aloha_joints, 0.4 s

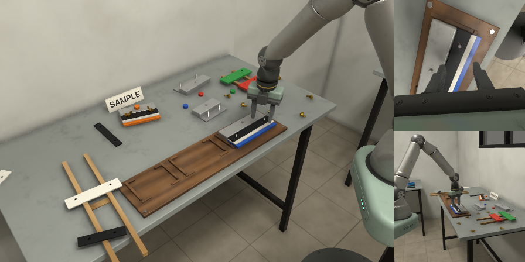R joints 5 26 -25 120 17 36 61, 426 -199 73, 0 -2 -100, -97 24 -1, 48. Torso joints 535. Camera 480 813 768, 13 -78 -61, -99 -17 0
[0.092, 0.459, -0.445, 2.096, 0.303, 0.636, 1.073, 0.44, 0.535]

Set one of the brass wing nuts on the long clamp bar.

[0.308, 0.379, -0.331, 2.211, 0.163, 0.503, 0.460, 0.44, 0.535]
